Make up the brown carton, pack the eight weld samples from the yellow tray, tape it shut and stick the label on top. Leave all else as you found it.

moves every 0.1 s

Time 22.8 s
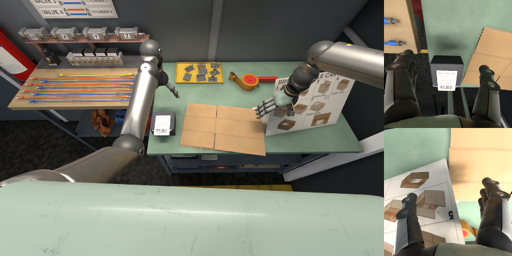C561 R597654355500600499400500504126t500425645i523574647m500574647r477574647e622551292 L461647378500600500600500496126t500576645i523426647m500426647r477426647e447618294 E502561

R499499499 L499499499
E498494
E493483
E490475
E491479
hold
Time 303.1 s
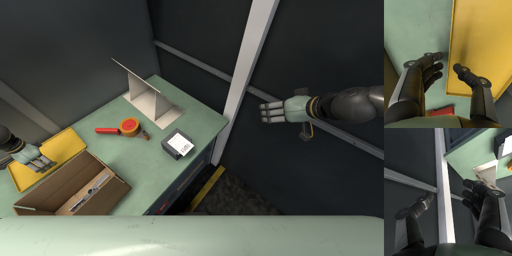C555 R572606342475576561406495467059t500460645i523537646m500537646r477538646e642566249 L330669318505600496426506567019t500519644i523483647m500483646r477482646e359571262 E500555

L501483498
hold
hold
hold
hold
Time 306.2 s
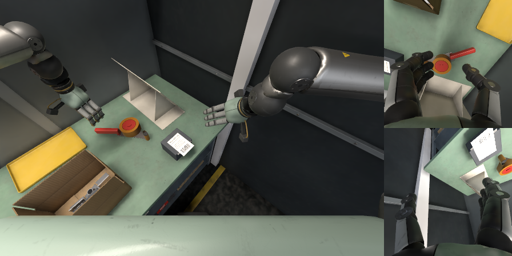C555 R530612339484586549402493479126t500424645i523574647m500574647r477574647e614547302 L391627353503600498410503543059t500539645i523463647m500463647r477463647e369540286 E500555

R500499499
hold
hold
hold
B500500505
B500500513
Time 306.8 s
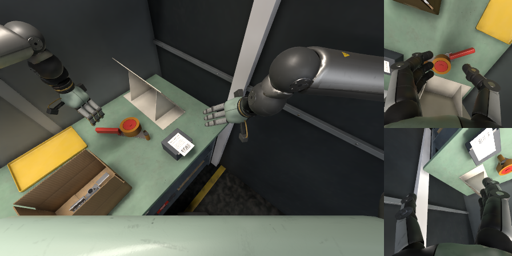C555 R530612339483586549402493479126t500424645i523574647m500574647r477574647e614547302 L391626353502600498410503543059t500539645i523463647m500463647r477463647e369540286 E500555

R500499499 B500500523
B500501532
B500501541
B500501548
B499501555
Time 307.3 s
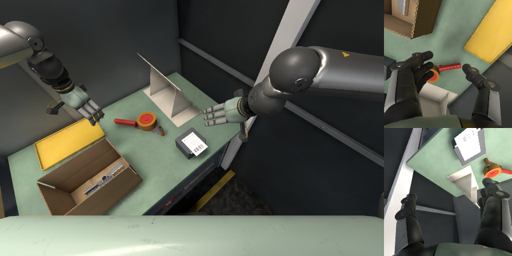C556 R530612339484586549402493479126t500424645i523574647m500574647r477574647e615547300 L391627353502600498410503543059t500539645i523463647m500463647r477463647e370540288 E500555

B499501562
B500501568
B500501574
B499502576
B499502579
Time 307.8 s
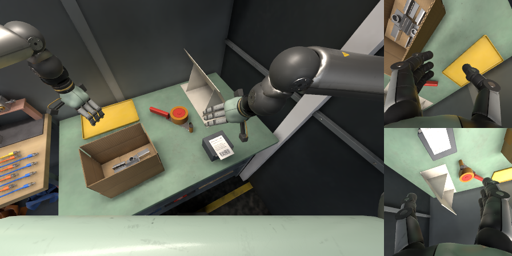C556 R530612339484586549402493479126t500424645i523574647m500574647r477574647e616547298 L391627353502600498410503543059t500539645i523463647m500463647r477463647e371540289 E500555

B500501580
B500501581
B499502581
B499502577
B500501574
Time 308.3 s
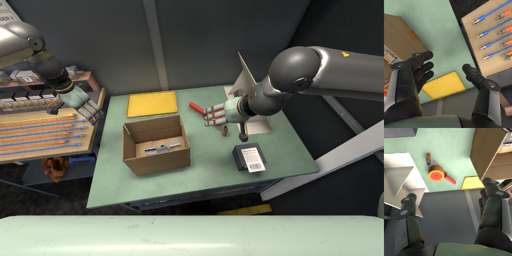C556 R530612339484586549402493479126t500424645i523574647m500574647r477574647e616547299 L391627353503600498410503543059t500539645i523463647m500463647r477463647e371540289 E500555

B500501570
B499501566
B499501559
B500501552
B500501545
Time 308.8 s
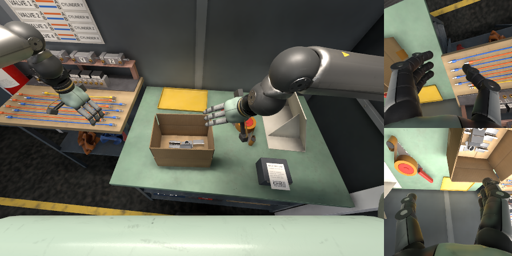C555 R530612339484586549402493479126t500424645i523574647m500574647r477574647e615547301 L391627353503600498410503543059t500539645i523463647m500463647r477463647e370540288 E500555

B500501536
B500501527
B500500517
B500500508
hold
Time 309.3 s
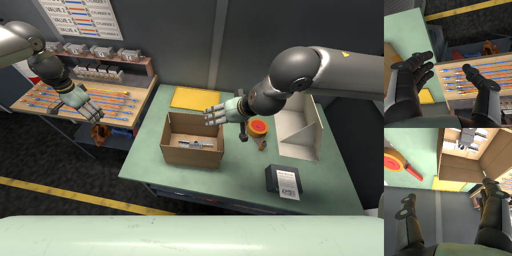C555 R530612339484586549402493479126t500424645i523574647m500574647r477574647e614547302 L391627353503600498410503543059t500539645i523463647m500463647r477463647e369540286 E500555

hold
hold
hold
R495506496494503499500e489492508 L522500494500496500500e504493504
R491512493488506498500e479486515 L544500489501493501500e509484508
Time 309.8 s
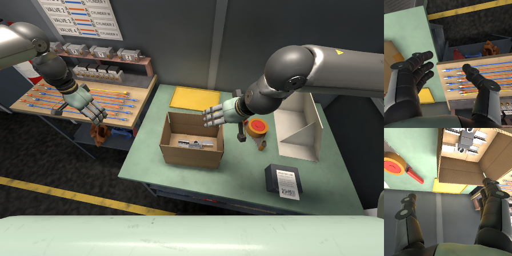C555 R529614338486589544402493483126t500424645i523574647m500574647r477574647e612546304 L398627352502600498408503540059t500539645i523463647m500463647r477463647e370539286 E500555

R490515492486508498500e475485517 L553500487501492501500e512480510
R491515491486508498500e475486515 L553501486500491501500e514487514
R491515491486508498500e475487514 L554501486500491500500e515494516
R490515492486508498500e476489512 L553501486500491500500e519491519
R490515492486508498500e476491511 L552501487501491500500e523490521
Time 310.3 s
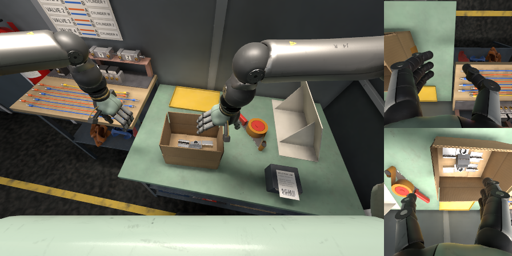C555 R523623334495598521400495500126t500424645i523574647m500574647r477574647e598538311 L426628345501600499403501524059t500539645i523463647m500463647r477463647e377532293 E500555

R490515492486508498500e476492510 L551501487501491501500e524494522
R490515492485507498500e475494510 L552501487500491500500e528498524
R491513493487507498500e479495508 L548500488500492500500
R495508495492504499500e486498505 L530500491500495500500
L511499496
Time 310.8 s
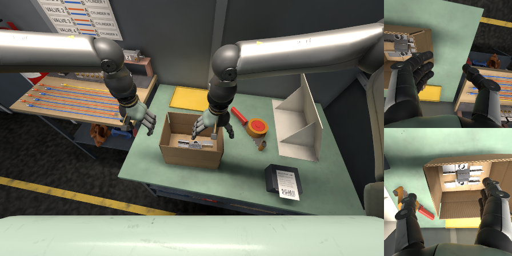C556 R519630330500600500401500511126t500424645i523574647m500574647r477574647e587535315 L447629339499600500401499511059t500539645i523463647m500463647r477463647e389530303 E500555

R500499498500500500500
hold
hold
hold
hold
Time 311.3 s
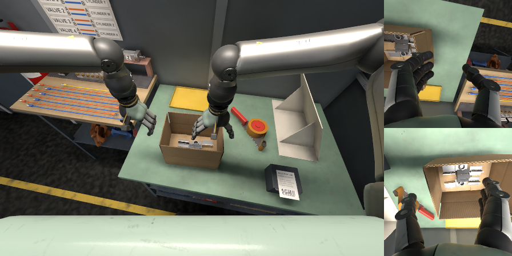C556 R519629330500600500401500511126t500424645i523574647m500574647r477574647e587535316 L447629339500600500401500511059t500539645i523463647m500463647r477463647e389530304 E500555

L500500498
hold
hold
hold
hold
R503521497e495504502
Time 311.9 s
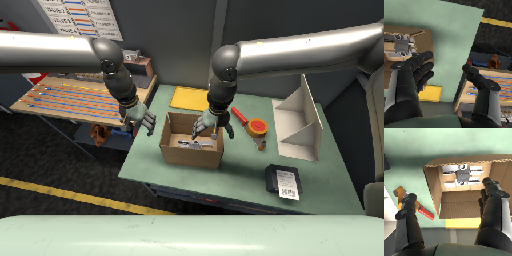C556 R519629330500600500401500511126t500424645i523574647m500574647r477574647e587535316 L447629339500600500401500511059t500539645i523463647m500463647r477463647e389530303 E500555

R504540493e495512504
R502537480e497517504
R499524470
R498511477
R500502495 L501500498
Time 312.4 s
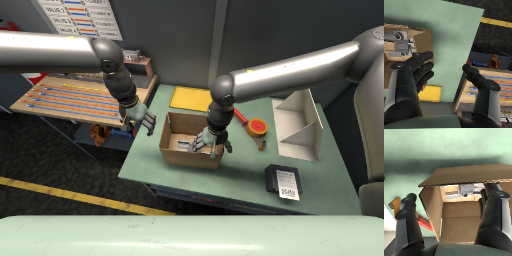C556 R519645322500600500401500512126t500424645i523575647m500574647r477574647e585541317 L447629339500600500401500511059t500539645i523463647m500463647r477463647e389530303 E500555

R503500520 L503508499
R506500542 L504517500
R507500553e493498502 L505521502
R507499556e489496503 L506521502
R507498554 L506521501
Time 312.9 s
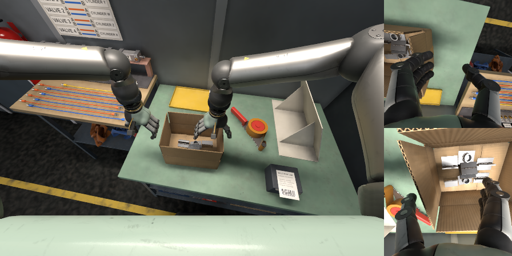C556 R521645343500600499401500511126t500424645i523574647m500574647r477574647e583540318 L449637340500600500401500511059t500539645i523463647m500463647r477463647e392535306 E500555

R506498549 L507520499
R500498530 L513513499
R494500510 L520506497
R488504501r500501499 L524506496
R483508499r500503498 L526509496
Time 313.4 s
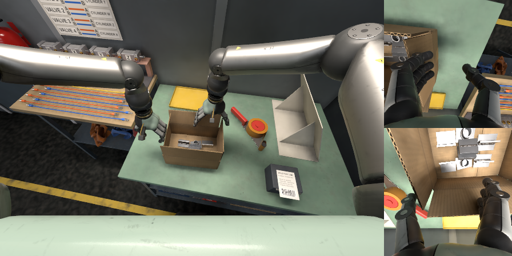C555 R520645357500600500401500511126t500424645i523574647m500574647r477571648e576542320 L457644340500600500401500511059t500539645i523463647m500463647r477464647e398539312 E500555

R480506497r500504498 L528512497
R478503494 L528515496r500498500e525508513
R477504491t500501501r500504499 L524517496
R476507488t500502501r500503499 L519518497m500497500r500496500
R476511489r500501500 L513516497i500497501
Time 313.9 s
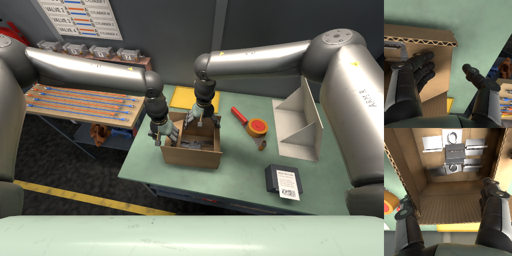C556 R509648354500600500401500511126t500420643i523574647m500574647r477576646e567545321 L470653338500600500401500511056t500539645i523465646m500465646r477466646e409544317 E500555

R478515492t500506503r500498501e477510502 L507514497r500494501
R481519495t500509504 L503509498m500495501
R485521496t500510505 L501504499i500496501r500495501
R491521497t500511505 Li500496500
R495518497t500512505 L501497499m500498500
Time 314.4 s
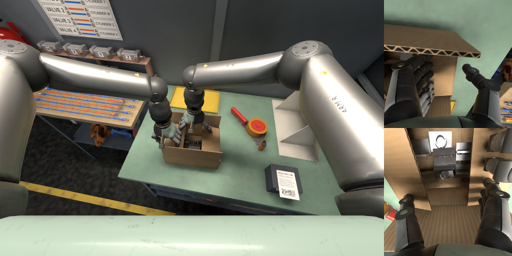C556 R501658354501600500401501510126t500420643i523574647m500574647r477574647e558551322 L472657338500600500401500511061t500539645i523462647m500461647r477461647e411547318 E500555

R497511497t500512505 L500480499i500498500m500499500r500498500
Rt500512505 L498461500i500501500m500502500r500502500
L495452498
Rt500511504 L494453495i500502500e491471492
Rt500511504 L494458487e489470490
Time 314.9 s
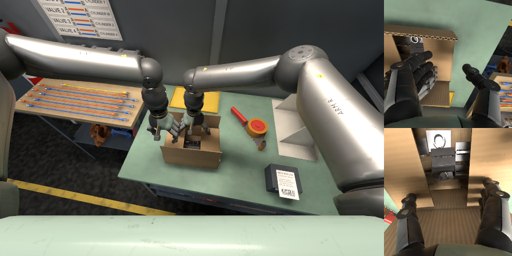C555 R500660354500600500401500511126t500424645i523574647m500574647r477574647e558552323 L470638337500600500401500511060t500539645i523461647m500462647r477461647e407536315 E500555

L493465478e491468488
R498503497r500500499 L492479466e489476488
Rt500508503 L493492458500500500500e488490491
Rt500507502i500501499 L492500453
Rt500506502 L492505456
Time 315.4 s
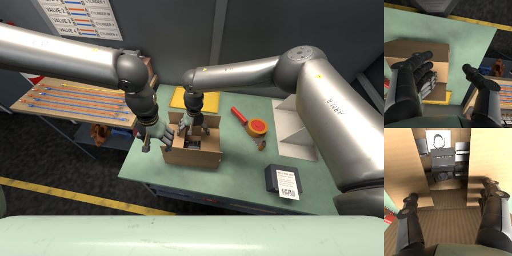C555 R500660354500600500401500511126t500428646i523573647m500574647r477573646e557552323 L466629319500600501401500511060t500539645i523462647m500462647r477461647e400527310 E500555

Rt500505502r500501500 L495522472
Rt500503502 L499536490
Rt500502501 L500527498
hold
Rt500501500
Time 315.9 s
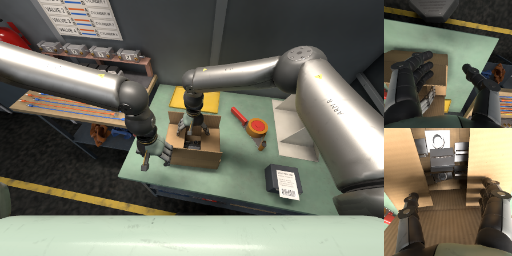C556 R500660353500600500401500511126t500428647i523573646m500573647r477574646e558553322 L465640312500600500401500511060t500539645i523462647m500462647r477461647e400535311 E500555

Rm500501500
Rt500500499i500502500
hold
Rt500499500m500502499 L501501505e503498501
Rt500499500 L502503513
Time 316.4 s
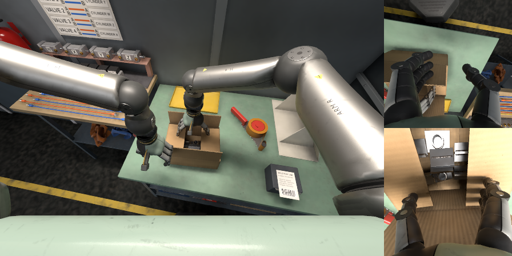C555 R500660354500600500401500511126t500426645i523575647m500573647r477574646e558553323 L465640313500600500401500511060t500539645i523462647m500462647r477461647e400534312 E500555

L503505521
Rm500502499 L504506526
Rt500499500m500502499 L504508527
L503512526r500501500
L502516524r500501500
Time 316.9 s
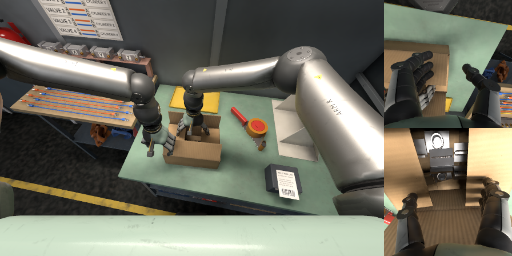C555 R500660354500600500401500511126t500426646i523574647m500575646r477574646e558553323 L467644326501600500401501512060t500539645i523462647m500462647r477462647e403537314 E500555

Rt500499499i500500499 L502519520
L502520514r500501500
Rt500498499 L501520509e512510506
Rr500499501 L500518506
Rm500499500 L500516503
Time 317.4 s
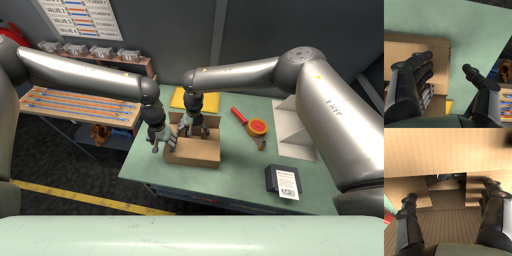C555 R500661354500600500401500511126t500425645i523574646m500575646r477574646e558553323 L467654333501600500401501512060t500539645i523462647m500462647r477462646e407542316 E500555

R504490498 L500512501
R510470497
R515455497i500500501m500499501
R517449497
R518450501t500501500e517469495 Lr500502501
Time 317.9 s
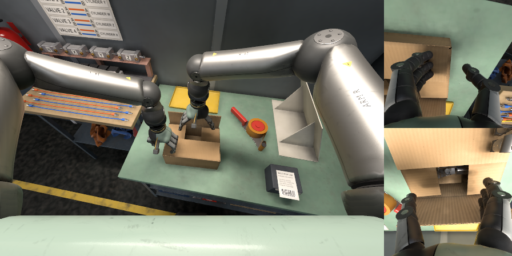C556 R505644353500600501401500511126t500424645i523575646m500574646r477574647e566543322 L467656333501600500401501512060t500539645i523462647m500462647r477462646e407544316 E500555

R520455508e513470494
R523467518e508470493
R527482529e502482496
R528493537e498495499
R530501541
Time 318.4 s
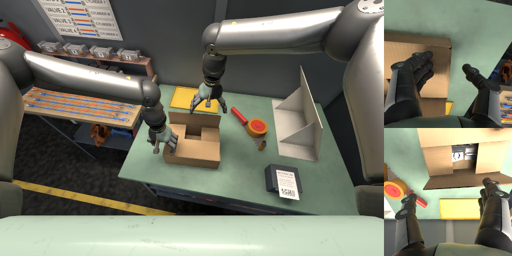C555 R518629365500600500401500511126t500425645i523574647m500574647r477574647e571530319 L468656333501600501401501511060t500539645i523462647m500462647r477462647e407544317 E500555

R523513532
R511531515 L499501498
R502535498
R498522485
R497509476
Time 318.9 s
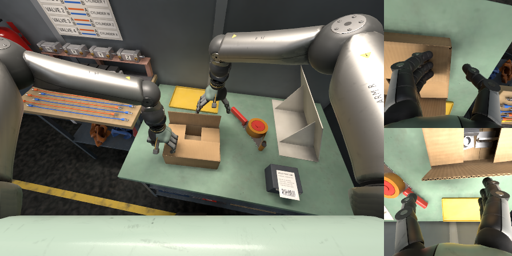C556 R524641371500600500401500511126t500425645i523574647m500574647r477574647e570538320 L467656333501600500401501511060t500539645i523462647m500462647r477462647e407544316 E500555

R497505471 Lr500501500
R497508470
R497514471i500499500
R497518474
R497521479
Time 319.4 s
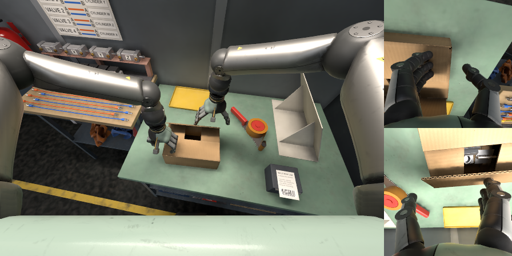C556 R522647358499600501401499512126t500425645i523576646m500574647r477574647e577541319 L467656333501600501401501511060t500539645i523462647m500462647r477462647e406544316 E500555

R497522484i500497501
R498522488i500496501
R499519493
R500516495i500495502
R500512497
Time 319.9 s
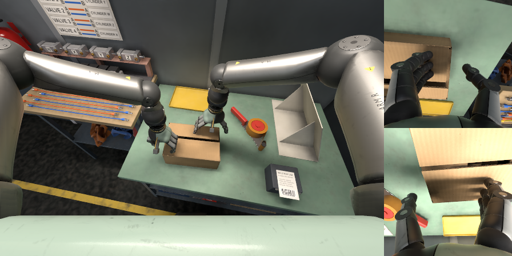C555 R521656353498600500401498511126t500425645i523576645m500574647r477574647e578547320 L467656333501600501401501511060t500539645i523462647m500462647r477462647e407544316 E500555

hold
Ri500494503
hold
Ri500494503
R501490504t500504500i500493501m500497500r500497500 L499490494t500504500i500497500m500497500r500498501
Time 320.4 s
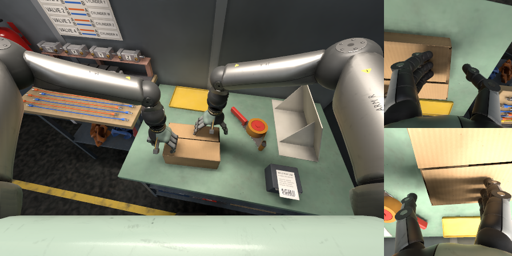C555 R521657353498600500401498511126t500425645i523576646m500574647r477574647e578548320 L467656333501600501401501511060t500539645i523462647m500462647r477462646e407544316 E500555

R502470513t500507500i500491501m500493500r500493500 L498471485t500507500i500493500m500494500r500493501
R505454514t500510500i500488500m500491499r500491499 L498456482t500510500i500490500m500490500r500488501
R508449505t500511500i500488500m500490499r500490499e504469495 L499450486t500512500i500489500m500489500r500484500e493468491
R516457503501497499500t500509500i500489500m500490500r500490500e510472493 L503452498500502501500t500511500i500489500m500489500r500488499
R527473511502492500500t500507500i500490500m500490500r500490500e515482492 L508458513499506500500r500494499
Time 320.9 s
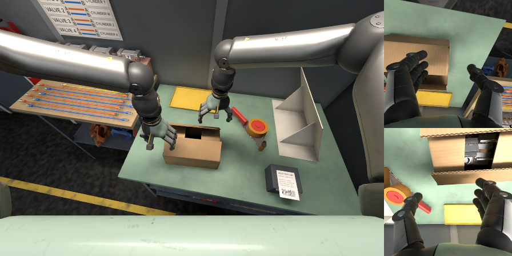C555 R526637358500600501400500509105t500438645i523560647m500560647r477560647e582535318 L467635328501600501401500513084t500551645i523450647m500450647r477447647e403531312 E500555

R533485519503489500500t500506500i500489500m500489500r500489500e517489492 L511462524499509500500i500496499m500496499
R534488522503488501500t500506500i500489500m500489500r500489500e516491492 L512464528499510500500
R534487521503487501500t500507500i500488500m500488500r500489500 L512464527499511500500
R534486519504487500500t500507499i500488500m500488500r500489500 L511464525499511500500
R534485519504488500500t500508499i500489500m500488500r500488500 L511462525500510500500e523471497
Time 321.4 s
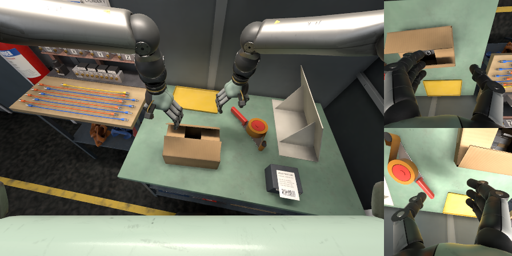C556 R543629369497600506401498486080t500446645i523543647m500544647r477544647e591529312 L473615342501600499405501531091t500555645i523446646m500446646r477446647e409519311 E500555

R533486518504488500500t500509500i500495500m500495500r500495500 L511463525500510499500e526470495
R534487519504487501500t500510500i500496500m500496500r500495500 L511463527500510499500e526476496
R534488519503487501500t500510500 L510464526500510499500
R526489517503490500500t500501500i500499500m500499500r500499500 L508471521500508500500
R511495507t500508499i500494499m500494499r500494499 L503488508
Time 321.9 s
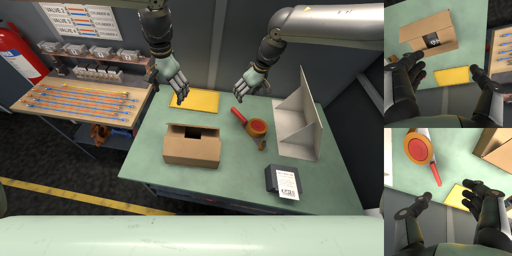C556 R560623380494599511407498464062t500457645i523537647m500537647r477536647e597526308 L478596356502600498412503548092t500555645i523446646m500446646r477446647e421507309 E500555

Rt500501500i500499500m500499500r500499500 Lt500501500
Rt500505500 L498499498
L498499498
hold
R500499498
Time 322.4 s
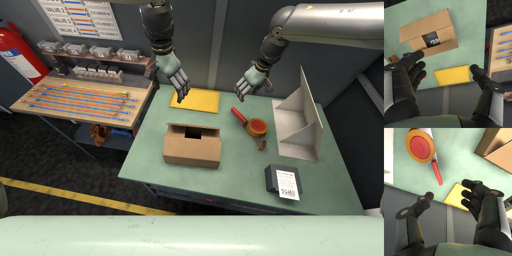C556 R561622380494599512407499464056t500462645i523535647m500535647r477535647e598526308 L479595357502600498412503548092t500556645i523446646m500446646r477446647e423507309 E500555

R498499498 L499500498
R498499498
hold
hold
L499500499
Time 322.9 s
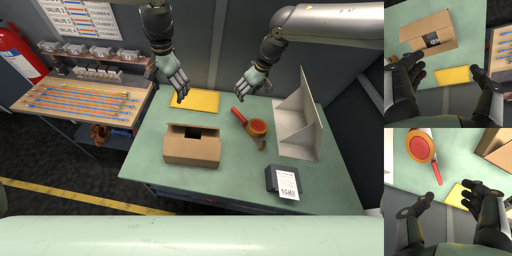C556 R561622380494599512407499464056t500462645i523535647m500535647r477535647e598526308 L479596356502600498412503548092t500556645i523446646m500446646r477446647e422507308 E500555

R499500499
R499503499e497505502 L499504499e502506502
R499509499e497511502 L499510498e502512501
R500516498e497518502 L499516498e502519501
R499522499e497523502 L500521499e502523502
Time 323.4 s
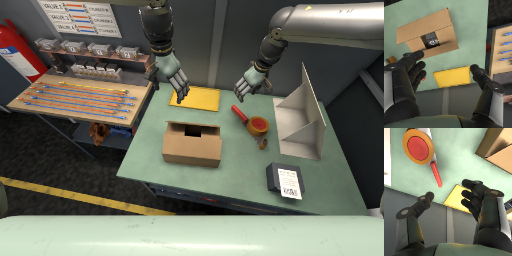C556 R561623380494599512407499464056t500462645i523535647m500535647r477535647e598525308 L479596356502600498412503548092t500556645i523446646m500446646r477446647e422506309 E500555

R499525499e497525503 L500525499e502525503
R499524499e498525503 L499525499e502524503
R500519499e498521502 L499520499e502521501
R500518498e498521502 L499519498e502521501
R499519498e497522502 L499519497e502522501
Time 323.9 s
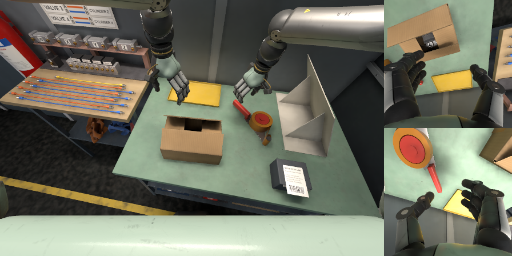C556 R561624380494599512407499464056t500462645i523535647m500535647r477535647e598525308 L478598356502600498412502548092t500556645i523446646m500446646r477446647e422507309 E500555

R499519498e497522502 L499519498e502522501
R499519499e497522502 L500519499e502522501
R500519499e497522502 L500519499e502522501
R500519499e497522502 L500519499e502522501
R499515499e497520501 L499516499e502519500
